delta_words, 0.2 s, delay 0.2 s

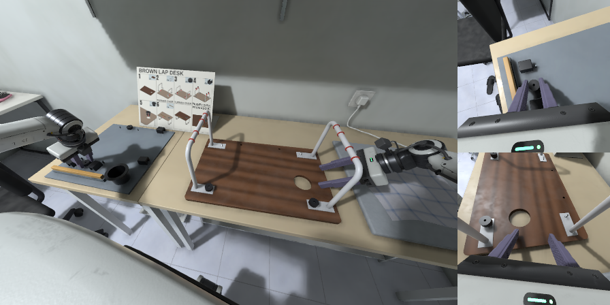R 363 473 354, -61 74 28, 42 0 91, 80. L -600 474 427, -46 87 19, 37 0 93, 29. Base. Head 22 45. Camera 502, 0 70 71, 100 0 0

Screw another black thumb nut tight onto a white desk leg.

R left 1 down 8 near 1 tipaway 0 open 1 L right 3 up 25 near 1 tipaway 0 close 6 E500500
